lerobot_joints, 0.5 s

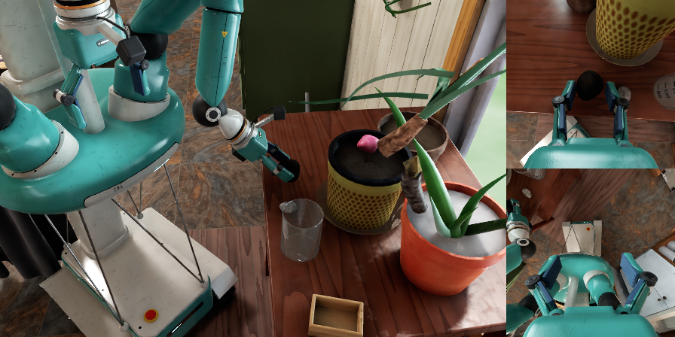R joints -28 15 87 -18 88 30, 418 -117 374, 0 0 -100, 0 -100 0, 96. L joints -12 43 132 -110 57 159, 482 225 63, 49 48 -72, 71 -71 1, 50. Torso joints 499. Camera 910 -362 711, -50 55 -67, 75 66 -2
{"right_j1.pos": -28.2, "right_j2.pos": 14.6, "right_j3.pos": 87.1, "right_j4.pos": -17.6, "right_j5.pos": 88.2, "right_j6.pos": 30.3, "right_grip.pos": 100, "left_j1.pos": -12.3, "left_j2.pos": 43.5, "left_j3.pos": 132.1, "left_j4.pos": -110.2, "left_j5.pos": 57.4, "left_j6.pos": 159.2, "left_grip.pos": 53, "t1.pos": 499.3}

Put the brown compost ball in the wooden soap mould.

{"right_j1.pos": -28.2, "right_j2.pos": 14.6, "right_j3.pos": 87.1, "right_j4.pos": -17.6, "right_j5.pos": 88.1, "right_j6.pos": 30.3, "right_grip.pos": 100, "left_j1.pos": -20.7, "left_j2.pos": 37.8, "left_j3.pos": 117.2, "left_j4.pos": -92.5, "left_j5.pos": 53.8, "left_j6.pos": 135.8, "left_grip.pos": 42, "t1.pos": 499.3}
